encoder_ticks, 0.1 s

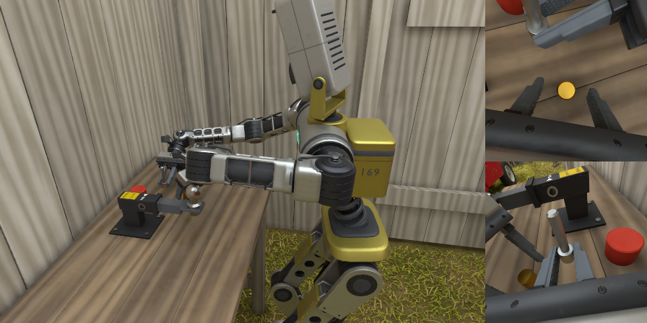R joints 52 35 -45 56 -61 74 -86, 567 -167 69, 12 90 -41, 99 -13 1, 22. L joints 91 -8 -112 74 -107 50 55, 488 -159 36, 37 -29 -88, -61 -79 0, 66. Torso joints 389. Base. Camera 172 907 729, 9 -88 -47, -100 -9 -3
2634,2448,1539,2680,1356,2894,1074,22,3087,1958,769,2886,835,2614,2673,66,389,0,0,2048

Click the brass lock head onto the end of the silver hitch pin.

2634,2448,1540,2681,1357,2895,1074,0,3070,1950,762,2865,827,2603,2669,66,389,0,0,2048
